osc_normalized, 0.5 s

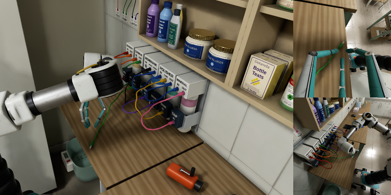R 422 -105 82, -26 -44 -86, -84 53 -2, 30, tips 0 -22 200, 19 11 200, -18 11 200. Base. Camera 126 -898 780, 51 67 -54, 82 -57 8

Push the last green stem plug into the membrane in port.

[0.021, -0.150, -0.180, -0.192, 0.020, -0.234, 0.66, 0.000, 0.000, 0.000, 0.000, 0.000, 0.000, 0.000, 0.000, 0.000, 0.000, 0.000, 0.000]
